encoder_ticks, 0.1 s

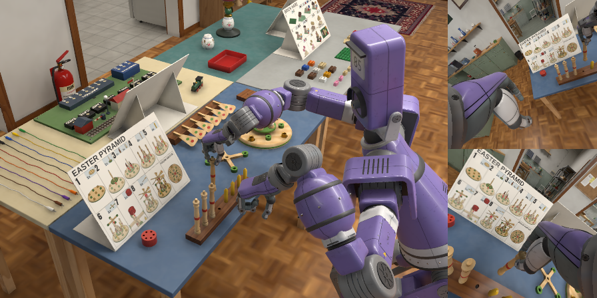R joints 125 17 -84 90 52 -93 84, 616 -8 191, 4 -1 -100, 96 -26 4, 6, tips 15 31 124, 16 59 125, 7 45 63, -10 42 56. L joints 16 89 63 125 94 -99 36, 383 359 342, 0 0 -100, -100 -4 0, 24, tips 15 -19 124, 15 -75 126, 6 -43 74, -10 -40 66. Torso joints 332. Base. Camera 195 1227 1167, 24 -78 -58, -96 -29 0
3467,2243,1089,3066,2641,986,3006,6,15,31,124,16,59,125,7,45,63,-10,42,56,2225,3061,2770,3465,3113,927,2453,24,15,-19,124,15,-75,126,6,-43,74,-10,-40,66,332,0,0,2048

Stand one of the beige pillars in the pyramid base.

3485,2322,1090,3041,2661,1038,2924,0,15,40,121,17,50,123,7,45,63,-10,43,56,2227,3064,2772,3462,3116,924,2453,24,15,-19,124,14,-75,125,6,-43,74,-10,-40,66,329,0,0,2048
